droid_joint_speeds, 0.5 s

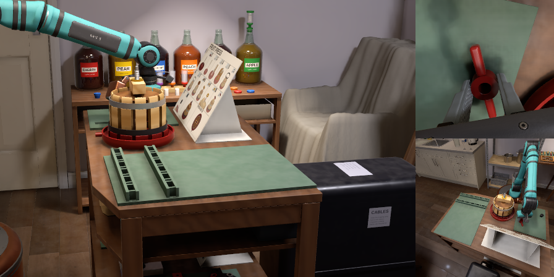R joints 1 13 99 0 68 165, 765 -16 27, 0 0 -100, 23 -97 0, 35. Camera 155 -1996 594, 37 88 -30, 92 -39 1

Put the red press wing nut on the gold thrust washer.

[0.00, -0.04, -0.12, 0.00, 0.16, 0.00, 0.99]
